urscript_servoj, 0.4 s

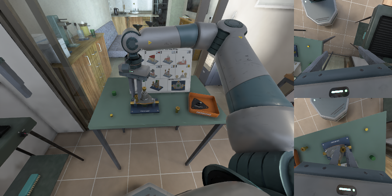R joints 109 35 -96 113 -74 88 -60, 532 -136 107, 0 0 -100, 68 74 0, 23. L joints 131 50 -109 103 117 -97 50, 542 315 236, 0 0 -100, 0 100 0, 128. Torso joints 577. Camera 132 -31 468, 68 -28 -68, -38 -93 0
servoj([1.9038, 0.6071, -1.6837, 1.9722, -1.2954, 1.5387, -1.0520]) # right
rq_move(209) # right
servoj([2.2864, 0.8781, -1.9095, 1.7943, 2.0491, -1.6980, 0.8692]) # left
rq_move(0) # left
set_torso([0.577])

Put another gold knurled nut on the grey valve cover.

servoj([1.9913, 0.5935, -1.8023, 1.9698, -1.2487, 1.4531, 0.0530]) # right
rq_move(255) # right
servoj([2.2868, 0.8780, -1.9093, 1.7933, 2.0496, -1.6986, 0.8687]) # left
